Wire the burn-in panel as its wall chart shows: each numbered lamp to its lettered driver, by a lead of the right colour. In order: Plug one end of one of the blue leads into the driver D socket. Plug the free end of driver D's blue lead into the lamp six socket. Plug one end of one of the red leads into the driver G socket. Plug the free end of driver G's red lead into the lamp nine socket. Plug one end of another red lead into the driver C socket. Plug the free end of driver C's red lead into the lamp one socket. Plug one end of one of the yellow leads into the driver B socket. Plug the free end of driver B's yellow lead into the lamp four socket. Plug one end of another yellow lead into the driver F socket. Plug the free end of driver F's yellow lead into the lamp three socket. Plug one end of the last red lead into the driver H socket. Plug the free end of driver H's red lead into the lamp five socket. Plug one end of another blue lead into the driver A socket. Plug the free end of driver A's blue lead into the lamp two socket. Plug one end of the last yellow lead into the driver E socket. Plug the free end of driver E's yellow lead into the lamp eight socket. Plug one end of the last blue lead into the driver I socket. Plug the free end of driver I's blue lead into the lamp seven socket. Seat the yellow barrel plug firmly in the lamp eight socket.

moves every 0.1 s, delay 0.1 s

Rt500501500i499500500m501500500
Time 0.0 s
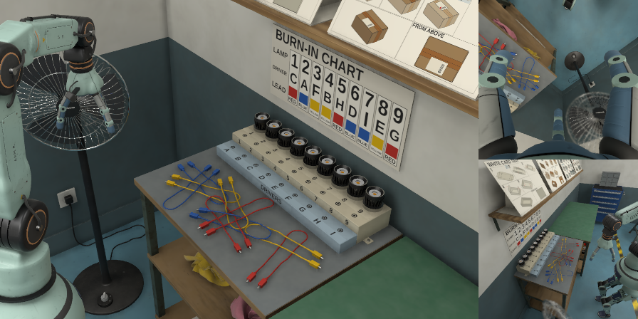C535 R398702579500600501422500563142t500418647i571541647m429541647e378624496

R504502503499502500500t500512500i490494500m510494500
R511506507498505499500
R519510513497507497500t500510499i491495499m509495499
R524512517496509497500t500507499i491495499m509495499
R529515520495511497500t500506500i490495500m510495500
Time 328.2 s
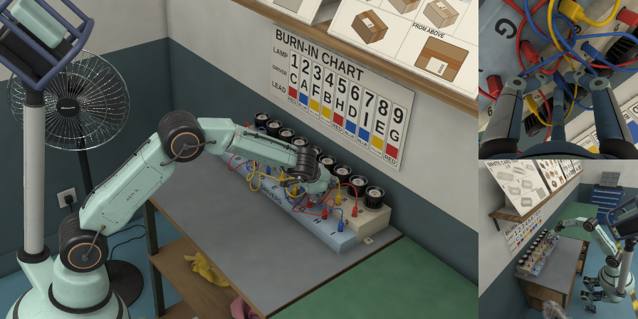C535 R564771592536576555536435567022t500482647i516511647m484510647e464690537

R497488497m501499500
R495479494
R492471492498500501500i500499500
R487465491497500502500
R482461490496500503500i499498499
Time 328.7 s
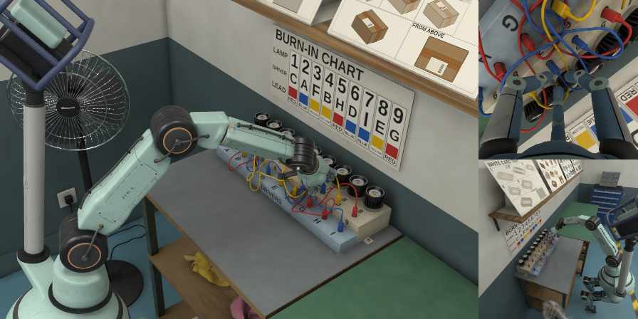C535 R560759588535577553537437568021t500482647i516510647m485509647e457684535

R477459488495500503500
R473460487495500503500
R468464487495500503500
R464467486495500503500
R461472484495500504500
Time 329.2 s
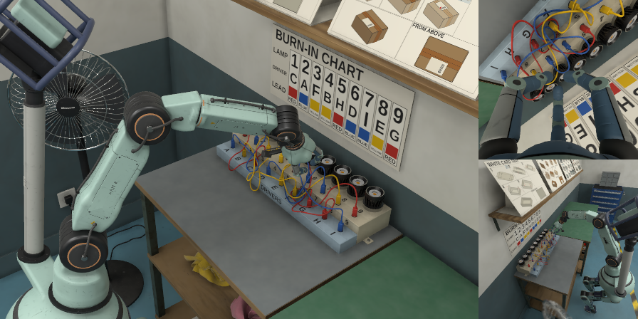C535 R544738581532583546540445573020t500482647i516509646m485509647e441672531

R460479483494500504500
R461486483494500503500
R463492485495500503500
R469497487495500504500
R477501490496500503500
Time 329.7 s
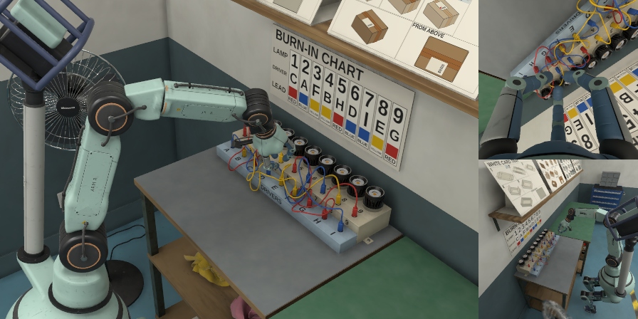C535 R524731572527588538543454577020t500482647i516509646m485509647e423665527

R485502493497500502500
R493501497
hold
R500501500
hold
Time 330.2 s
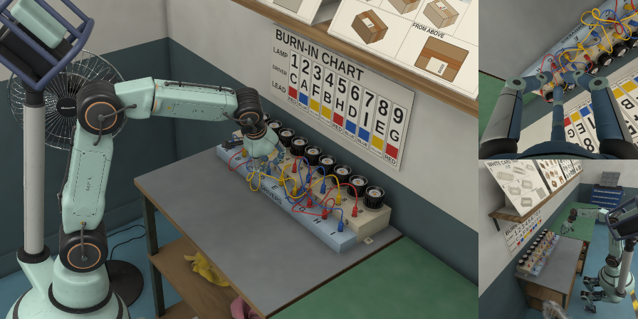C535 R520732570526590535544456579020t500482647i516509646m485509647e420664526

R505500499501499500500
R516502498503498500500
R527504496504497500500
R535506495505496499500
R542508494506495498500
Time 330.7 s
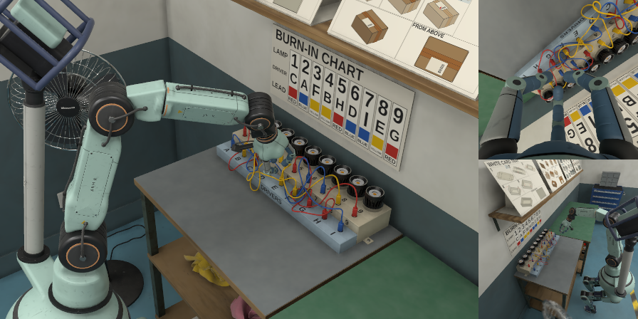C535 R530733569524588541540452578020t500482647i516509646m485509647e430667528

R547511493506495498500
R549513494506495498500
R549516495506495498500
R546520497506496498500
R544524499506496498500
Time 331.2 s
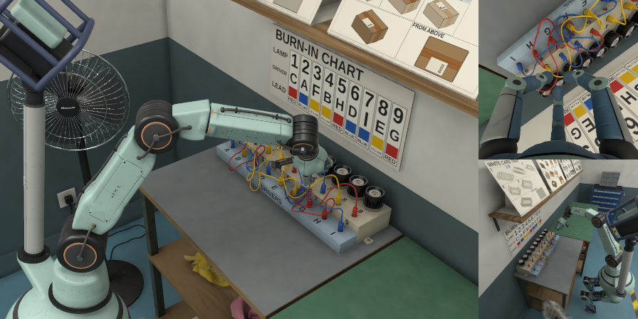C535 R556741566521582553531443576020t500482647i516509646m485509647e456681527

R539526502506496498500
R531527507505497498500
R521524510503498498500
R512520511
R506514508
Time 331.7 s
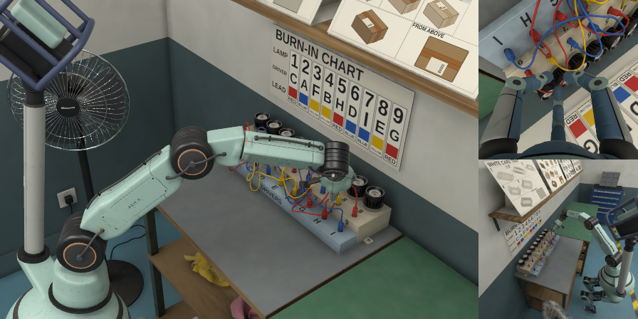C535 R571754570520578559526438574020t500482647i516509646m485509647e472696526

R503506504
hold
hold
hold
R501508502
R502516504
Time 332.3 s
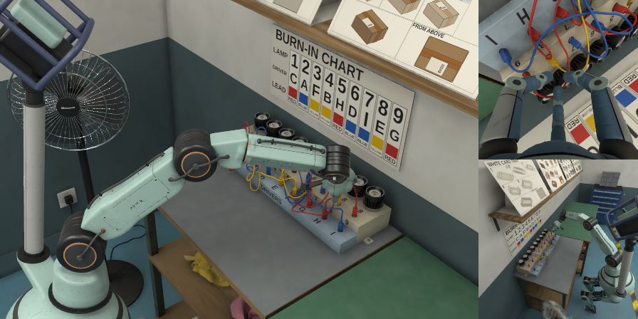C535 R572757571520578559526437574020t500482647i516509646m485509647e473697527

R503521507
R503522509
R503521510
R503519509
R502515507
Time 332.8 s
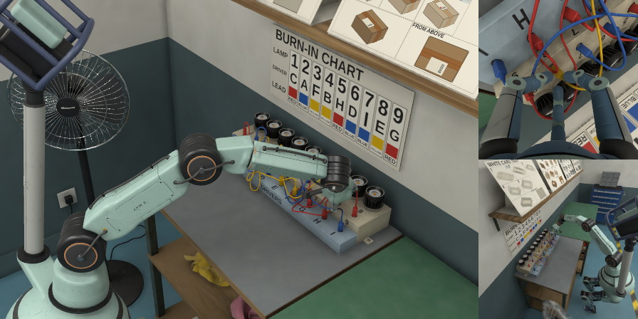C535 R573768576520578559526437574020t500482647i516509646m485509647e476702529

R502510506
R501505503
hold
R500501500
Rt500505500i496498500m505497500
hold
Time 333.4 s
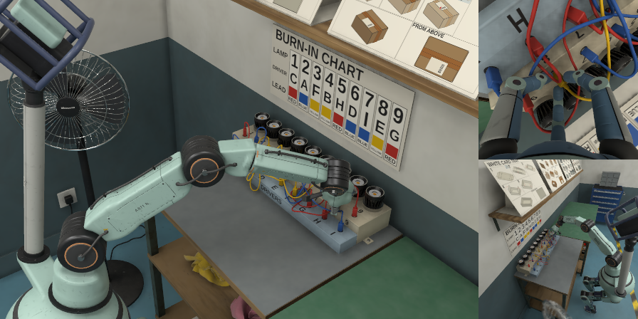C535 R574771577521578559526437574020t500482647i516509646m485509647e477703530

Rt500505500i498499500m505497500
Rt500505500i501501500m500500499
Rt500505500m500500499
Rt500505500
Rt500505500
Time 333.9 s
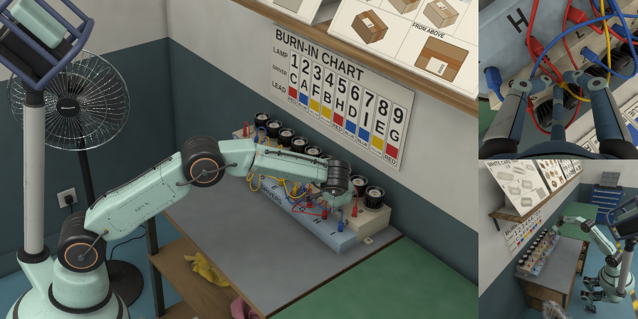C535 R574771577520578559526437574013t500491647i516509647m487508647e477703530

Rt500505500
Rt500505497i492496496m508495496
Rt500506496i490495496m510495496
Ri491495496
Rt500506497i491495496m510495495
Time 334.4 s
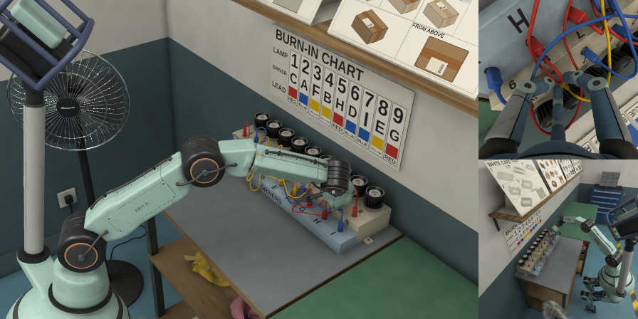C535 R574771577520578559526437574007t500495646i514507646m488506647e477703530

Rt500506497i490495495m511495494
Rt500507497i489494495m512494494
Rt500508496i487494494m513494493
Ri486493493m514493492
R500502501t500509495m515492492
R500505501501501500500t500510494i485492491m516492491
R500507502501505500500t500511494i484492491m517491490
R499508502500509500500t500511494i483491490m518491489
R498509503499512500500t500511493i482490489m519490488
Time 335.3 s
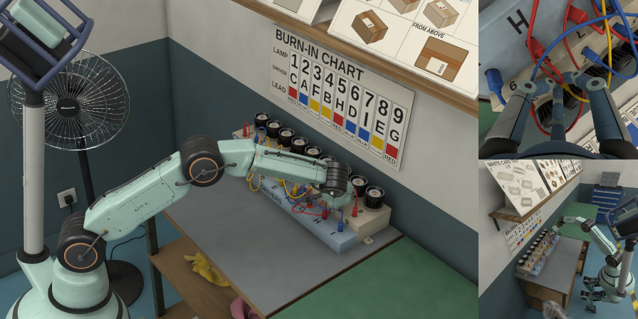C535 R574772577524577559529437572005t500497645i513507646m489506646e475701530

R499510503499511500500t500511493i481490488m520489487
R500509503500507501500t500512493i480489488m520488487
R500507503t500512493i479489487m521487486
R501503503t500512492i478489486m522487485
R501499503t500513492i477488486m523486484
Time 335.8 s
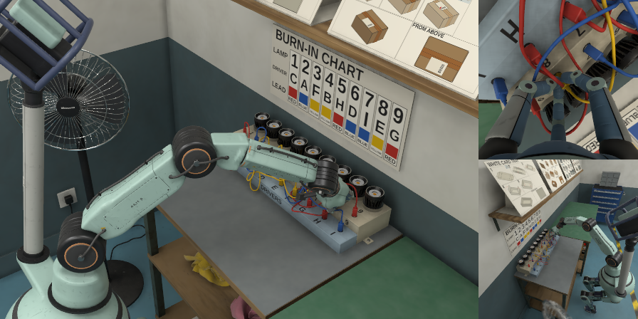C535 R573772577531577555538436567004t500498644i513506646m489507646e472697531

R501498503t500514491i477488485m524486483
hold
hold
R500501503m524487484
R500500502t500508494i482493490m518491489
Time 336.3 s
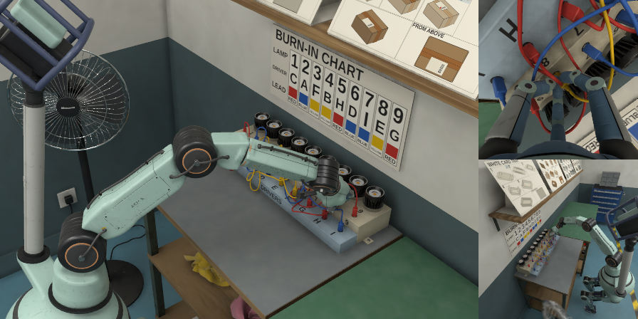C535 R573772577531578555539437568004t500497645i513505646m489505646e472697531

R499494499t500495499i493499497m506498496
R496485495t500487502i502504501m497503500
R493474489499500500500t500486503i502505501m496505501
R491466484t500488503i503506501m497505501
R490462481498500501500t500494501i502502501
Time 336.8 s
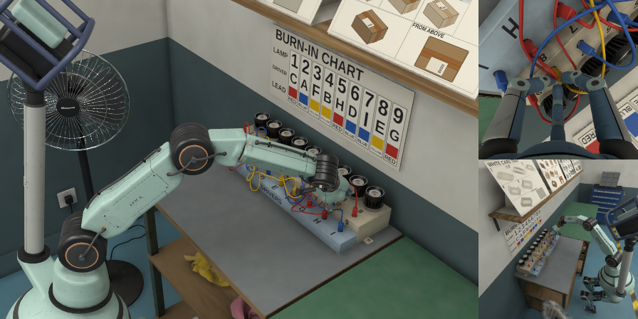C535 R571764574531578554538438568017t500484646i514508646m486508646e468692529

R488458478497500502500t500495500i505503500m495503500
R486456474497500502500t500491500i509505500m491505500
R484459472497500502500
R484467472497500502500t500495500
R484474473497500502500i502501500
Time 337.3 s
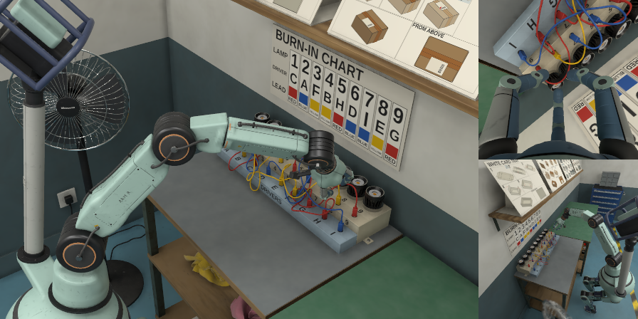C535 R564742560529581550540442571038t500472647i523514647m477514647e458682525

R487483477498499502500
R490490481498499502500
R495495489
R498499497
hold
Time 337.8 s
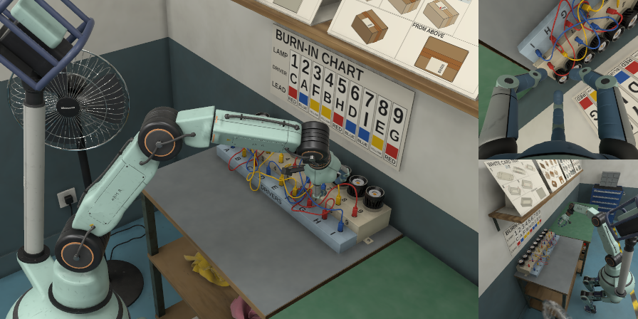C535 R558735551527584548541445573040t500472647i524514647m476514647e455679522

hold
hold
R500500500
hold
hold
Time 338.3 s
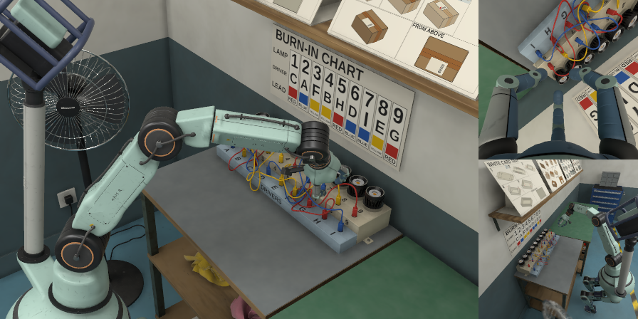C535 R558735551527584548541445573040t500472647i524514647m476514647e455679522

hold
hold
hold
hold
hold
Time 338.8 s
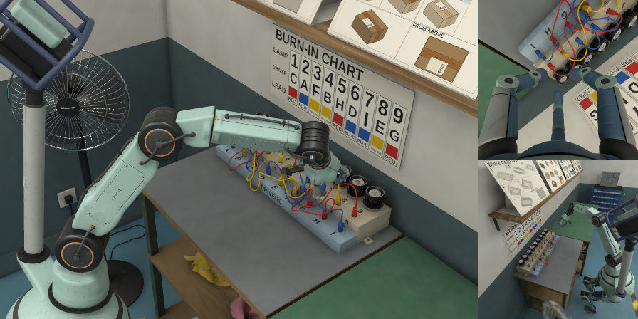C535 R558735551527584548541445573040t500472647i524514647m476514647e455679522

done
